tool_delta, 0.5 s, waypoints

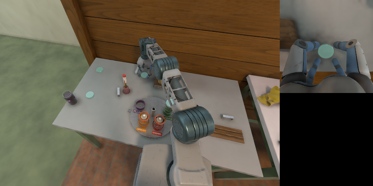R 36 726 696, 0 100 0, -53 0 85, 65, tips 0 -41 158, 43 0 158, 0 42 158, -42 0 157. Base. Camera 757, 0 82 57, 100 0 0

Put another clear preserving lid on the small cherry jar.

R499499513500500500486t500508500i492500500m500494500r508500500 B500500500
